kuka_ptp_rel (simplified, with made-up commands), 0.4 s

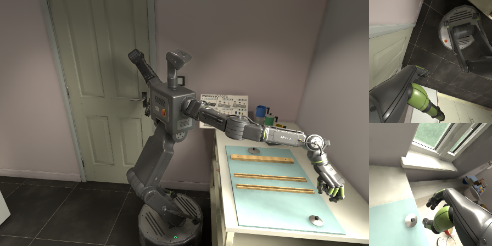R joints 55 101 -67 54 73 -60 53, 212 -863 168, 1 0 -100, 1 -100 0, 29, tips 15 24 124, 23 69 125, 7 69 125, -10 40 66, -22 39 60. L joints 16 134 -61 138 116 -70 31, 23 378 162, -88 -37 -30, -21 -25 94, 96, tips 15 12 123, 21 -106 124, 4 -106 125, -13 -107 122, -28 -104 102. Torso joints 456. Base. Camera -651 -1074 785, 53 74 -42, 82 -57 2

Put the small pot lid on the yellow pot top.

R: PTP_REL {A1 -3.50, A2 -3.29, A3 -11.93, A4 -1.96, A5 5.65, A6 11.91, A7 5.36}
R: GRIP(29.1)
L: PTP_REL {A1 0.01, A2 0.00, A3 -0.05, A4 -0.03, A5 -0.01, A6 0.01, A7 -0.05}
